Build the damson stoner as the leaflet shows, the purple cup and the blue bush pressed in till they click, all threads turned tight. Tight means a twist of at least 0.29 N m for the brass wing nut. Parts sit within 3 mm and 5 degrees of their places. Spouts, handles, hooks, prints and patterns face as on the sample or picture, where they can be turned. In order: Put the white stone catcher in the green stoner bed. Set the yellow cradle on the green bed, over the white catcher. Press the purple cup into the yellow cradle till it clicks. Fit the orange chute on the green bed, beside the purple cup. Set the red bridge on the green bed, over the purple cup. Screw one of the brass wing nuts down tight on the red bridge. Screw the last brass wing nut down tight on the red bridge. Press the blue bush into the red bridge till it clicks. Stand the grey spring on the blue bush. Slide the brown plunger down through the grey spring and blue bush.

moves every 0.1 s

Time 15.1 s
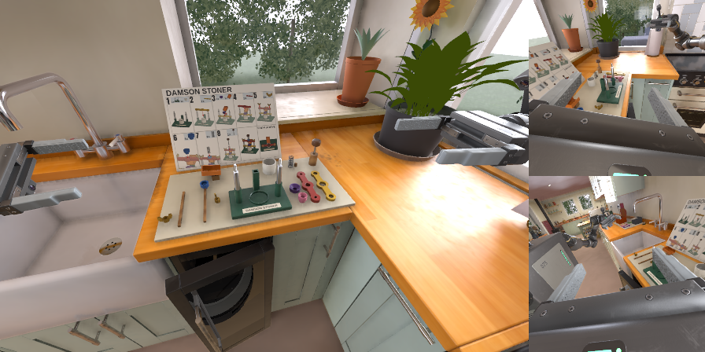C538 R565538323400507504504502600110e652575270 L418551322591507541537528412110e352594251

hold
B504500506
B515500521
L499500501 B529501540
R497502506 B540502555
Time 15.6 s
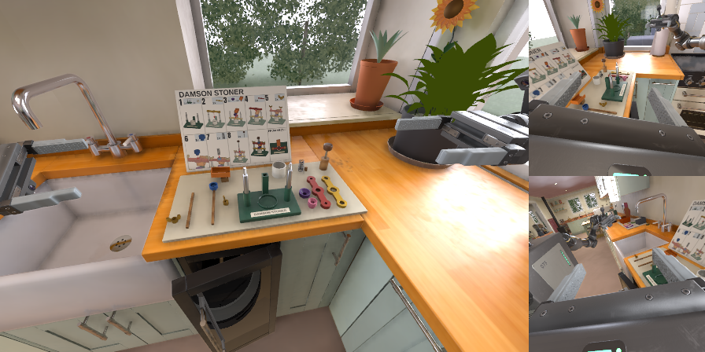C538 R565537323400507504504502600110e652575267 L418551322591507541537529412110e352595254

L496504507 B544502559
B540502553
B529501539
L501497493 B514500520
R503496490 L503496492
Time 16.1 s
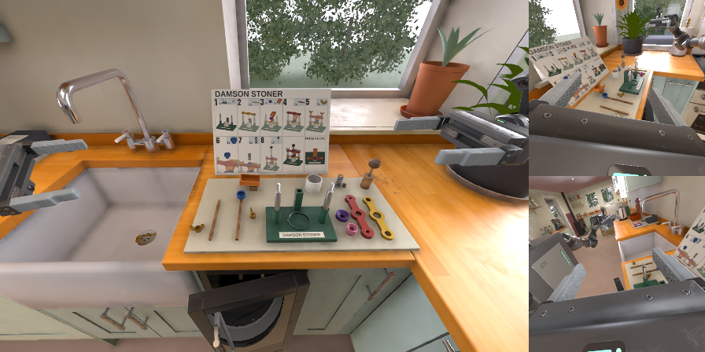C538 R565538323400507504504503600110e653575269 L418552322591507541537528411110e352594249

hold
hold
hold
hold
hold
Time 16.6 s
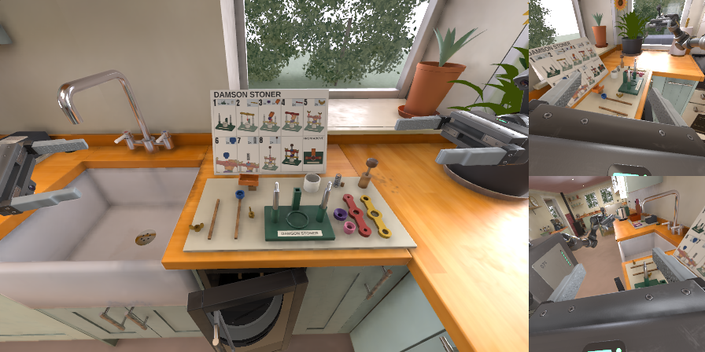C538 R565538323400507504504503600110e652575269 L418552322591507541537528412110e352594250

hold
hold
hold
hold
hold
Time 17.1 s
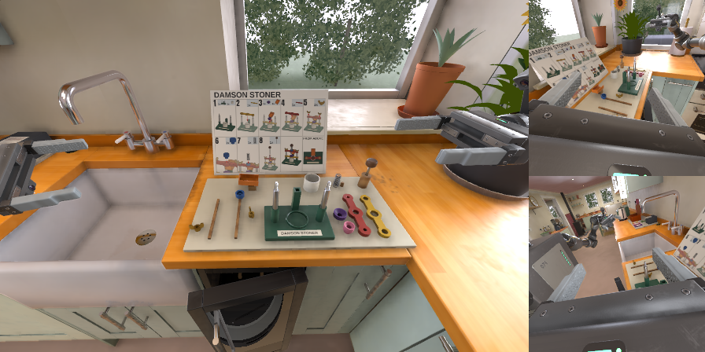C538 R565538323400507504504502600110e652575270 L418551322591507541537528412110e352594251

R498504503500501499500
R498508507500503497500
R496517515500507495500
R494525523499511492463
R491536531498514490500
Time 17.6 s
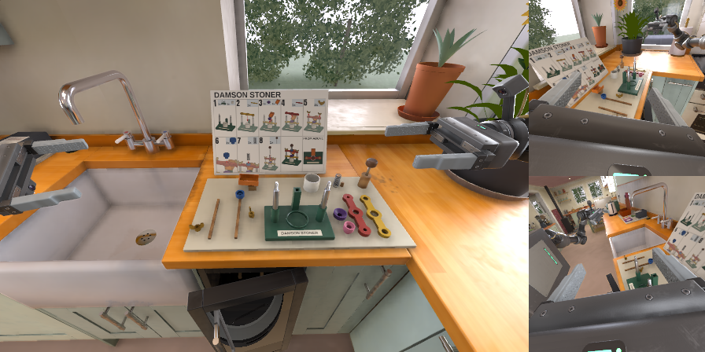C538 R563545329402515513514503599104e652575271 L418551322591507541537528412110e351594251

R490541536498516488500
R490545539498517487500
R491545539497518487500
R491544539496518487500
R491545539495519487500
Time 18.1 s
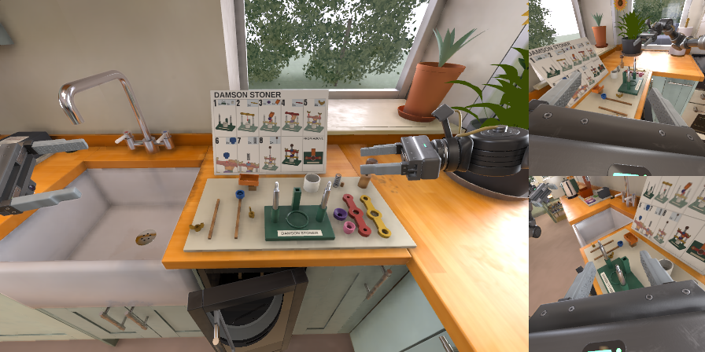C538 R558566347414535538541502591073e649576277 L418551322591507541537528412110e352594251

R491544539494518488500
R491545539494519488500
R492545539493519488500
R492545538492519489500
R492545537491518490500
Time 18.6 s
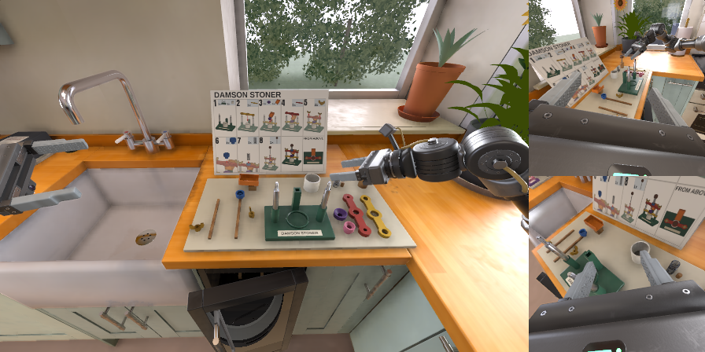C538 R555587365436554555566501575073e639579290 L418551322591507541537528412110e352594251

R491544536491518490500
R491541534491517490500e470498532
R491538531492516491500e472495529
R493532526493514493500e475495524
R494527521494512495500e478495520
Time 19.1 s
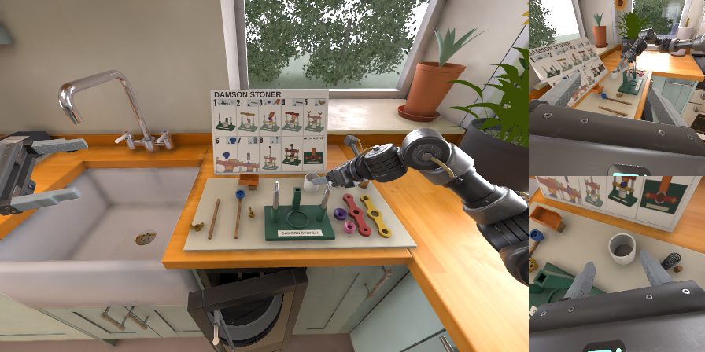C538 R551604380459569560582500557073e626579304 L418551322591507541537528412110e352594251

R496517514495508497500e485493514
R497511509497505498500e491493509
R498505504e496495504
hold
hold
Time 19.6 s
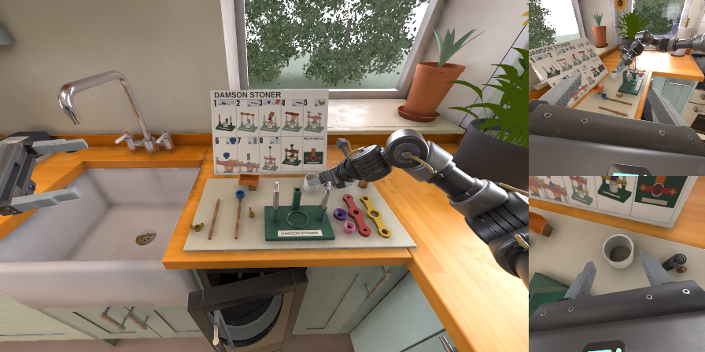C538 R549609383464572559585500552073e622576308 L418552322591507541537528412110e352594251

hold
R500503503500501500500
R500506508
R496512512
R493516515
R491517514
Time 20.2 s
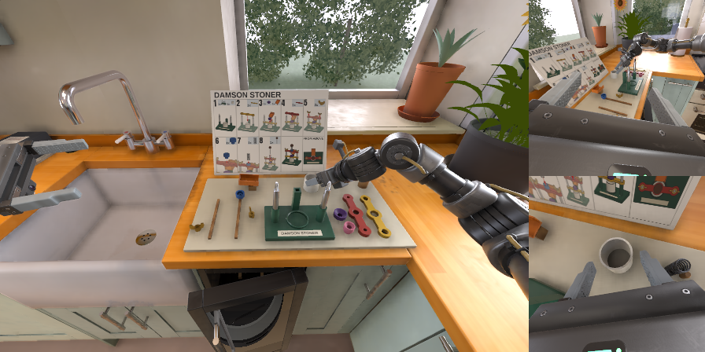C538 R548613387465572560586500551073e619578309 L418552322591507541537528412110e352594251

R493515512
R495510508
R498505504
R500502502
hold
